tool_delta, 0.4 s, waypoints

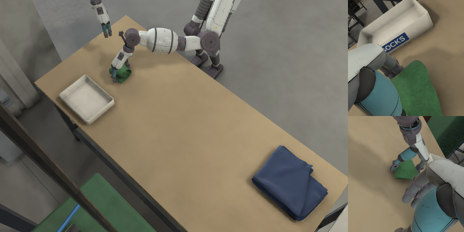R -440 1542 1458, 0 100 0, 28 0 -96, 50, tips 21 23 153, 30 93 154, 6 93 154. L -352 1657 1223, 1 100 0, 64 -1 77, 96, tips 22 -5 155, 30 -118 156, 6 -124 154. Base. Camera 1677, -2 88 48, 100 2 0

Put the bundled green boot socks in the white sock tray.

R500500500t500500500i500501500m499500500 L500502501499500500496t500498500i500502500m500503501 B500500500
